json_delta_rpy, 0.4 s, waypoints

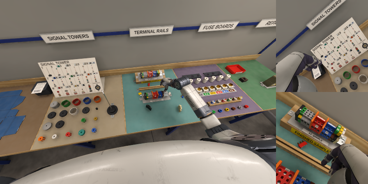R 567 -286 91, 6 15 -99, 100 2 6, 39, tips 15 9 124, 15 84 125, 7 44 74, -10 40 66, -21 39 59. L 378 506 522, 0 0 -100, -100 0 0, 96, tips 15 12 123, 21 -106 124, 4 -106 125, -13 -107 122, -28 -104 102. Base. Head -9 54. Camera 122 -11 703, 58 -9 -81, -15 -99 0

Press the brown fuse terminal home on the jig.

{"right": {"position": {"x": 8.7, "y": 0.1, "z": -12.3}, "rotation": {"roll": 2.3, "pitch": -1.4, "yaw": 0.0}, "thumb": {"thumb_x": 0.1, "thumb_y": 0.1, "thumb_z": 0.0}, "index": {"index_x": 0.2, "index_y": 0.9, "index_z": 0.0}, "middle": {"middle_x": 0.0, "middle_y": 0.0, "middle_z": 0.1}, "ring": {"ring_x": -0.2, "ring_y": -0.3, "ring_z": -0.5}, "little": {"little_x": 0.1, "little_y": 0.2, "little_z": -0.9}}, "left": {"position": {"x": 0.3, "y": 0.0, "z": -0.1}}, "base": {"forward": 0.1, "left": -0.1, "turn_left": 0.0}, "head": {"pan": 0.1, "tilt": 0.0}}
